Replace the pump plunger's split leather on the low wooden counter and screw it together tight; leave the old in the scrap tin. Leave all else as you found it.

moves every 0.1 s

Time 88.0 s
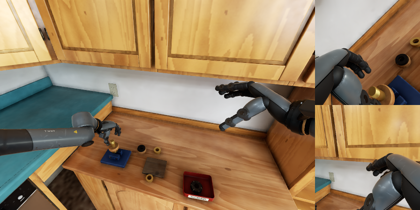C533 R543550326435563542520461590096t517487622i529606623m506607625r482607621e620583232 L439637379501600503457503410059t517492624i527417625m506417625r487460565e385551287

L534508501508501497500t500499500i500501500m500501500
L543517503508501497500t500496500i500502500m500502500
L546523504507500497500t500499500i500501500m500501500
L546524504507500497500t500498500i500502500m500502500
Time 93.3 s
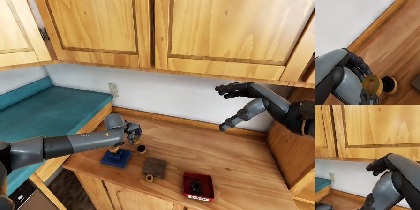C533 R543550326435563542520461590096t517487622i529606623m506607625r482607621e620583232 L465643384500600500457501409036t517481624i526427625m506431624r486457557e395573299

L453479492e476459480
L452481492
L453483492
L456488491
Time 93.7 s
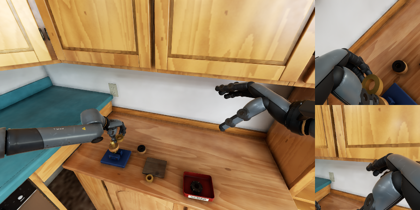C533 R543550326435563542520461590096t517487622i529606623m506607625r482607621e620583232 L447636380500600500457500410036t517481624i526427625m506431624r486457557e386556290

L468497494
L482507497
L492507499
hold
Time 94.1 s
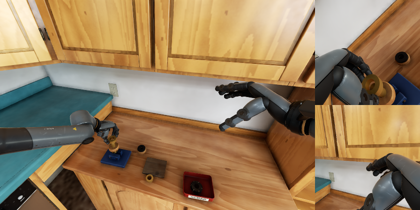C534 R543550326435563542520461590096t517487622i529606623m506607625r482607621e620583232 L437637379500600500457500410036t517481624i526427625m506431624r486457557e385551286

hold
hold
hold
hold
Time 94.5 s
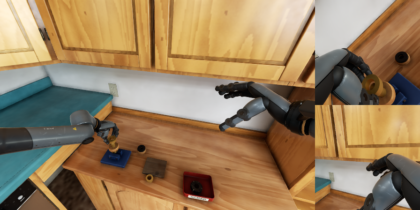C533 R543550326435563542520461590096t517487622i529606623m506607625r482607621e620583232 L437637379500600500457500410036t517481624i526427625m506431624r486457557e385551286

L500501500
L499503500
L498505500
L499505500
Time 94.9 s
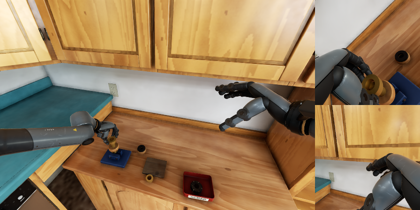C533 R543550326435563542520461590096t517487622i529606623m506607625r482607621e620583232 L437638379500600500457500410036t517481624i526427625m506431624r486457557e385552286

L500505500
L500505500
L500505500
L500505499
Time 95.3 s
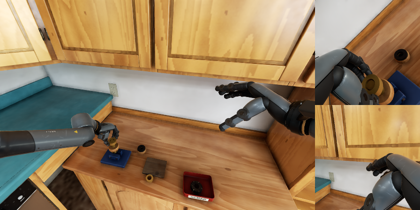C533 R543550326435563542520461590096t517487622i529606623m506607625r482607621e620583232 L437641379500600500457500410036t517481624i526427625m506431624r486457557e385554287

L500505499
L500505500
L500505500
L500505500
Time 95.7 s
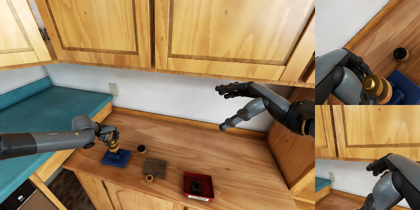C533 R543550326435563542520461590096t517487622i529606623m506607625r482607621e620583232 L437643379500600500457500410036t517481624i526427625m506431624r486457557e385555287

L500505500
L500505500
L500505500
L501505500
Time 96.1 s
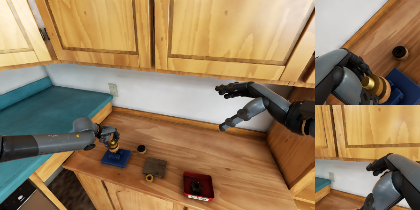C533 R543550326435563542520461590096t517487622i529606623m506607625r482607621e620583232 L436646379500600500457500410036t517481624i526427625m506431624r486457557e385557288

L501505500
L500505500
L500505499
L500504499
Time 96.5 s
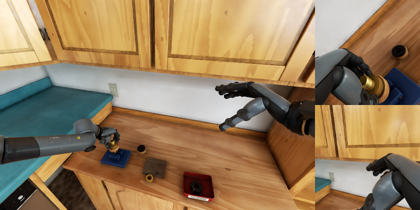C533 R543550326435563542520461590096t517487622i529606623m506607625r482607621e620583232 L437648379500600501457501410036t517481624i526427625m506431624r486457557e385559288

hold
Lt501486498
hold
L500500500500500500500
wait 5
Lt501490498i500505499m500504499
L500500500t500497500i500502500m500501500
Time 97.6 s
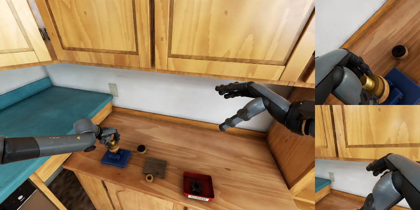C533 R543550326435563542520461590096t517487622i529606623m506607625r482607621e620583232 L437647379500600501457501410036t516482624i526427625m506431625r486457557e385559288

Lt500501500i500499500m500499500
L500498500t500501500i500499500m500499500
L499492499t500501500i500498500m500498500
L500485500t500502500i500497500m500498500
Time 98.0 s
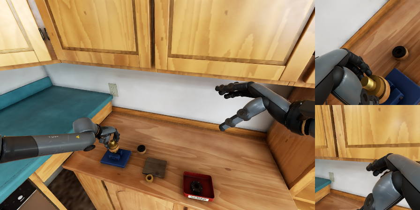C533 R543550326435563542520461590096t517487622i529606623m506607625r482607621e620583232 L436645379500600501457501410040t516483624i526425625m506429625r486457557e385558287

L500478500t500505500i501495500m500493500r500501502
L502476500t501501500i500498500m500495500r500501505
L511484502505500499500t501505500i501494500m500491500r500502506
L523496503510500498500t501509500i501490500m500488500r500502506
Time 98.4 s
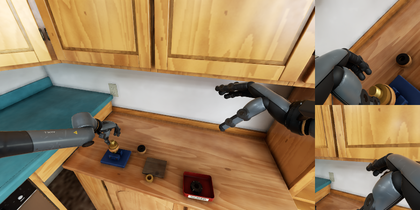C533 R543550326435563542520461590096t517487622i529606623m506607625r482607621e620583232 L440637380501600506457506410051t517488624i527419625m506421625r487459562e384553286

L535512504511500497500t500508500i501491500r500501505
L543523507510500498500
L545529508509500498500r500500502
L545531508509500498500m500499500
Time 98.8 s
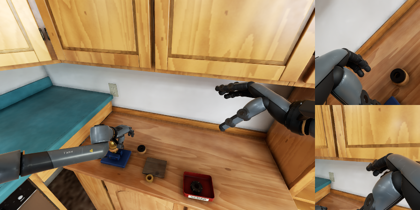C533 R543550326435564542520461590096t517487622i529606623m506607625r482607621e620583232 L458647383504598520458520411065t517494624i527412625m506413625r487460566e388573288

L542534507510500498500r500500501
L536535506511500498500
L524531503510500498500
L512525501509500498500e520537483
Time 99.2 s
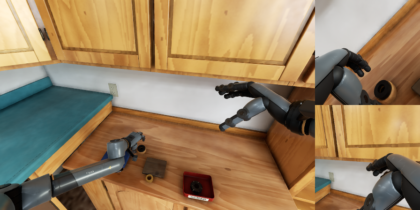C533 R543550326435564542520461590096t517487622i529606623m506607625r482607621e620583232 L471661386506594534459533415066t517495624i527412625m506412625r487460567e399599285

L504515499e511520489
hold
L500500500
hold
L501500501
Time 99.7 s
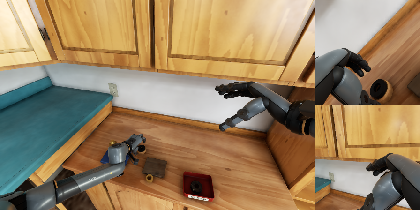C533 R543550326435563542520461590096t517487622i529606623m506607625r482607621e620583232 L471663386507593536459536416066t517495624i527412625m506412625r487460567e402604282

L502502504495501501500
L502505508489501502500
L501505511485500503500
L501506511484500504500
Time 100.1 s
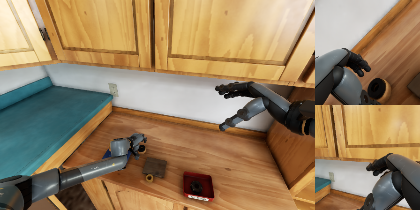C533 R543550326435563542520461590096t517487622i529606623m506607625r482607621e620583232 L472665388505597523458523412066t517495624i527412625m506412625r487460567e403596292

L500506510484500504500
L500507508485500503500
L501510506489500502500
L502514505494500501500
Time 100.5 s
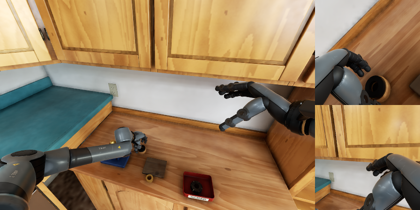C533 R543550326435563542520461590096t517487622i529606623m506607625r482607621e620583232 L472668391501600504457504410066t517495624i527412625m506412625r487460567e408588304

L501516503
L500515501t500498500i500502500m500503500
L500510499t500496500i500504500m500505500
L500505499500500500500m500505500
